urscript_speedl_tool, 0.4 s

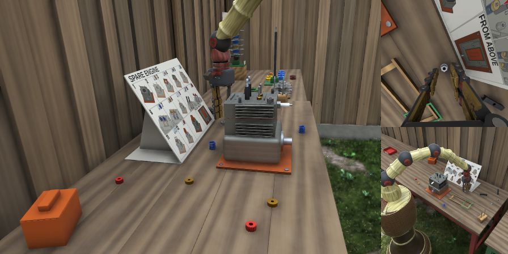R 106 336 1096, 0 100 0, -76 1 65, 30. Base. Camera 381, -2 33 94, 100 7 0

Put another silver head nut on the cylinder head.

speedl(in_tool([0.005, -0.002, -0.002, 0.00, 0.00, 0.00]), a=5)
rq_move(196)
set_base([0.000, 0.000, 0.000])
